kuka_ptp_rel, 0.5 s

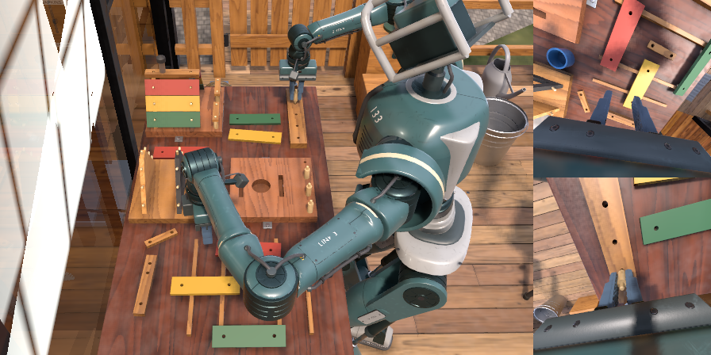R joints 83 74 -97 107 -96 77 -76, 407 -372 53, 0 0 -100, 94 35 0, 14. L joints 89 64 -87 112 -90 92 -103, 421 289 147, 0 0 -100, -48 88 0, 36. Torso joints 389. Base. Camera 70 951 1098, 21 -66 -72, -95 -33 2

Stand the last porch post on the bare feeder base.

R: PTP_REL {A1 2.19, A2 -1.98, A3 3.01, A4 11.11, A5 0.61, A6 5.67, A7 12.70}
R: GRIP(8.6)
